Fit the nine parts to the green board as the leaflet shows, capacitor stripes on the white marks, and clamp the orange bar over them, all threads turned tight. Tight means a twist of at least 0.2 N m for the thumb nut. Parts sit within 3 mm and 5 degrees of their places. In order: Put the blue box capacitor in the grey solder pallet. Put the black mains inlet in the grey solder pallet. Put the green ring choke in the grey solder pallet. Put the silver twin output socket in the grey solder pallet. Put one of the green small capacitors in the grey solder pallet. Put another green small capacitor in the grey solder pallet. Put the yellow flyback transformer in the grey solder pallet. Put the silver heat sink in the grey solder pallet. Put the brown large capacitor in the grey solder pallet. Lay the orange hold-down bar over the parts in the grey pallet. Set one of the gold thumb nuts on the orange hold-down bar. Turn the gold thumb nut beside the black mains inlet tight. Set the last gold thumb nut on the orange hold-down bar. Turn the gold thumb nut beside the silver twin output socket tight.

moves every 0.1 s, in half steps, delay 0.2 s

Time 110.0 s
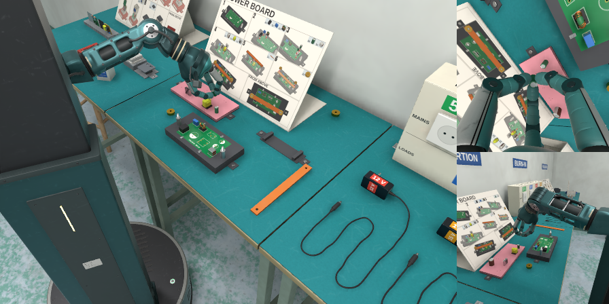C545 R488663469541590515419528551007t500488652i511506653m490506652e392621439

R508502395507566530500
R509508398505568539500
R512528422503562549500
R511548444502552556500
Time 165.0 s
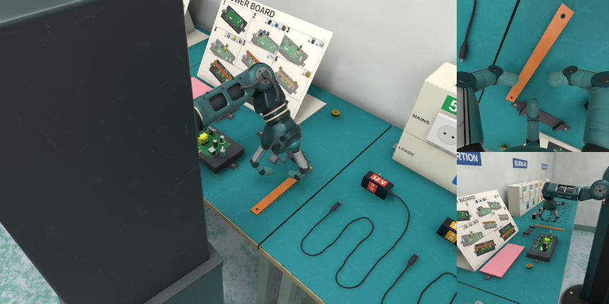C545 R532677404507599492431510572044t500469637i527515636m474515636e465613381

R500550500
R498534501
R498520501
hold
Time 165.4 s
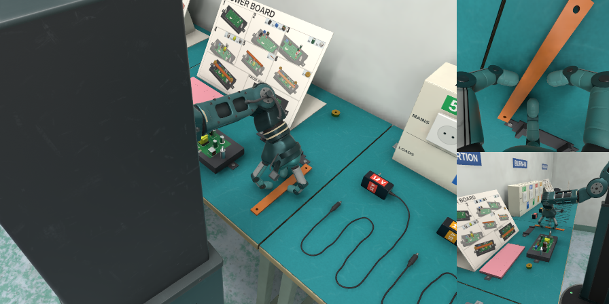C545 R533688404507599492431510572044t500469637i527515636m474515636e468611383

hold
Rt500504500i498499501m501499501
Rt500506500i497498501m503498501
hold
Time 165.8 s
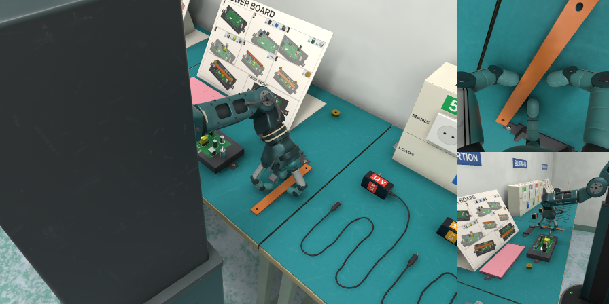C545 R533689404507599493431510572043t500470637i526515636m474515636e468611383

R499504498t500504500i496498501m504498501
Rt500503500i496498501m504498501
Rt500498500i496498501m504498501
Ri496498501m504498501
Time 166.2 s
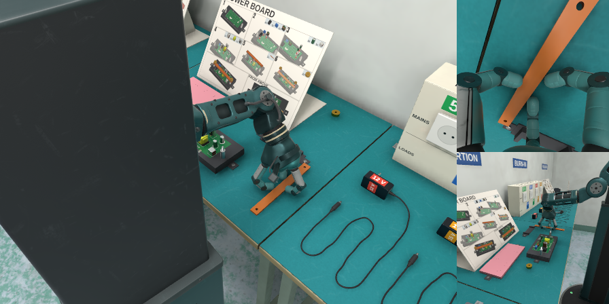C545 R533689404507599493431510572032t500476637i522513636m478513636e468611383

Ri496498500m504498500
Ri496498500m504498500
Ri496498500m504498500
Ri496498501m504498501
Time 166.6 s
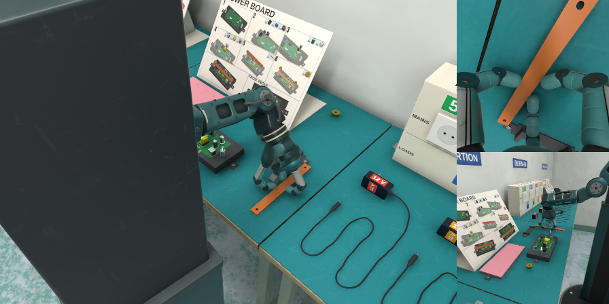C545 R533689405507599493431510572028t500473637i517510636m482510636e468611383

Ri496498501m504498501
Ri501501501m504498501
Rm504498500
Rm504498500
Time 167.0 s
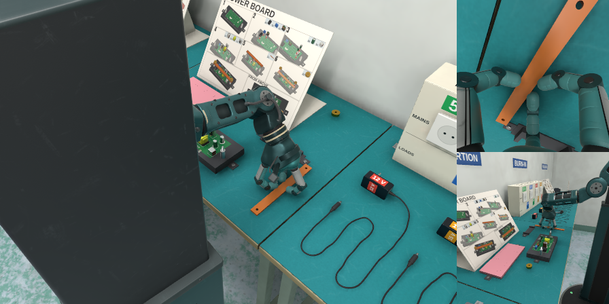C545 R533689404507599493431510572022t500473637i514508636m487508636e468611383

Rm504498500
Rm504498501
Rm504498500
Rm505497500
hold
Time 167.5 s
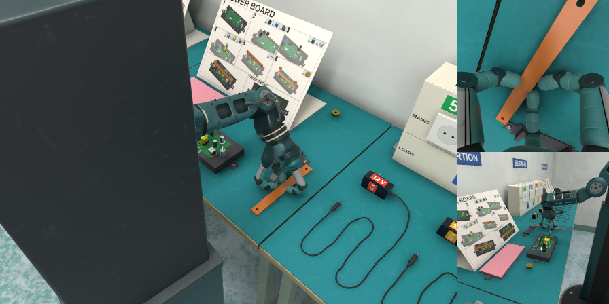C545 R533689405507599493431510572021t500473637i516509636m490506637e468611383

Rt500494501m505497499
Rt500496501i498499499m502499498
Rt500499500i495497497m504498496
Rt500502499m503498497
hold
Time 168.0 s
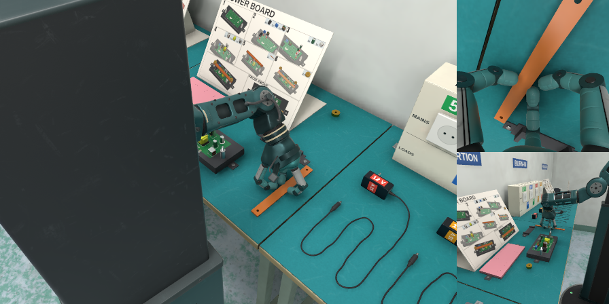C545 R533689404507599492431510572019t500469637i514508635m494503635e468611383

hold
R500492500t500502499
R500484500
R500480500
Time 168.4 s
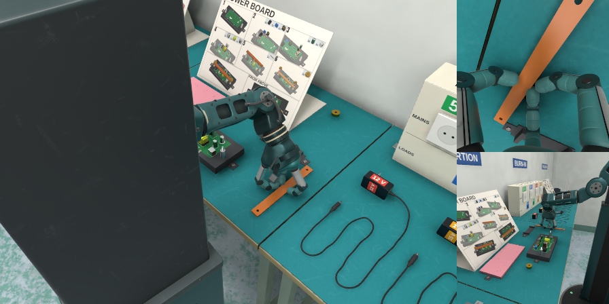C545 R533689404507599492431510572015t500470636i511506634m495503634e468611383

R500478500t500502499i499499500m502499499
R500476500i498499499m503498498
R497476499t500503499i498499499
R500484500t500504498i497498498m504498497
